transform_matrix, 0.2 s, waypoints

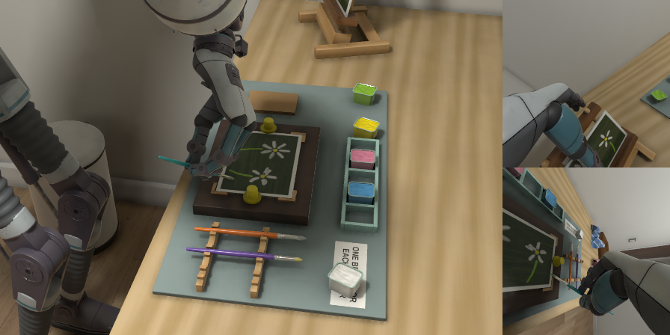R 506 -197 115, -36 -54 -76, 83 -56 0, 2, tips 22 46 153, 34 68 155, 9 68 154. L 636 473 222, 0 0 -100, -100 0 0, 119, tips 21 13 152, 30 -130 154, 6 -130 154. Camera 833 -976 781, -23 74 -63, 96 29 -1
right matrix: 0.421 0.831 -0.362 0.506 0.635 -0.556 -0.537 -0.197 -0.648 -0.004 -0.762 0.115; gripper: 0.002; thumb: 0.022 0.046 0.153; index: 0.034 0.068 0.155; middle: 0.009 0.068 0.154
left matrix: 0.000 -1.000 0.000 0.636 -1.000 0.000 -0.001 0.473 0.001 0.000 -1.000 0.222; gripper: 0.119; thumb: 0.021 0.013 0.152; index: 0.030 -0.130 0.154; middle: 0.006 -0.130 0.154

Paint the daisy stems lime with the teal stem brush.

right matrix: 0.421 0.831 -0.362 0.510 0.634 -0.556 -0.537 -0.189 -0.648 -0.004 -0.762 0.113; gripper: 0.000; thumb: 0.023 0.061 0.148; index: 0.032 0.061 0.152; middle: 0.008 0.060 0.151
left matrix: 0.000 -1.000 -0.001 0.636 -1.000 0.000 0.000 0.472 0.000 0.001 -1.000 0.222
